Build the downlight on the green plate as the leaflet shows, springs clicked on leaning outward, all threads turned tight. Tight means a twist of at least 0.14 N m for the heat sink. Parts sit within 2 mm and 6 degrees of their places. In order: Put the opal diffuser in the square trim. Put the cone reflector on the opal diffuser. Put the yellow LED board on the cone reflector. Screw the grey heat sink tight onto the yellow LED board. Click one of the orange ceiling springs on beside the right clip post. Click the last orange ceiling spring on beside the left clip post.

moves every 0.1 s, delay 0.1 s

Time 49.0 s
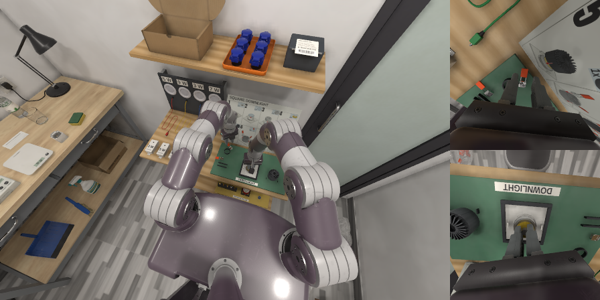C560 R531724344500600499400500504012e536602314 L501721389501600501590499543029e485612344

R501504498
R501502499
R501499499
hold
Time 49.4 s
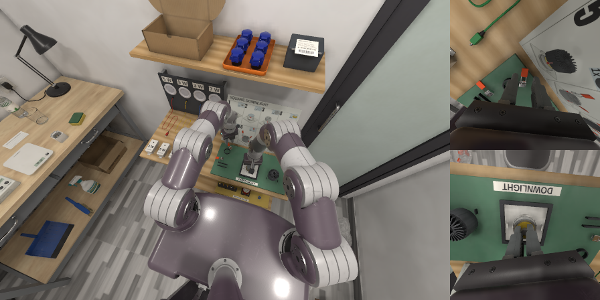C560 R531725344500600499400500504012e536603315 L501721389501600501590499543029e485612344

R500499499
hold
hold
hold
R501493499
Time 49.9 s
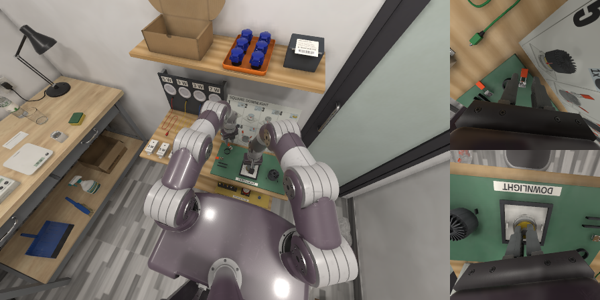C560 R531724344500600499400500504012e536603315 L501721389501600501590499543029e485612344

R501487499
R501490498
hold
hold
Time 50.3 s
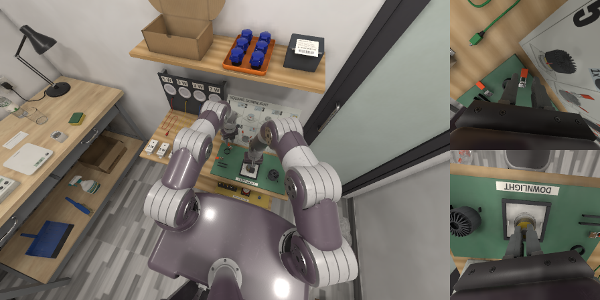C560 R531721344500600499400500504012e536600314 L501721389501600501590499543029e485612344

R500499499
hold
R500501499498500500500
R500504499495500500500
R500505499495500500500
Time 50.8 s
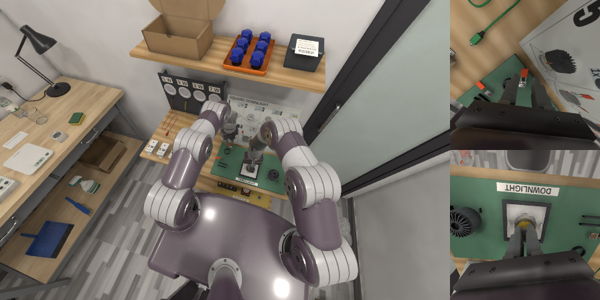C560 R531722343500600497400500504012e536600314 L501721389501600501590499543029e485612344

R500504498495500500500
R501504499
R501505499499500500500
R500504499
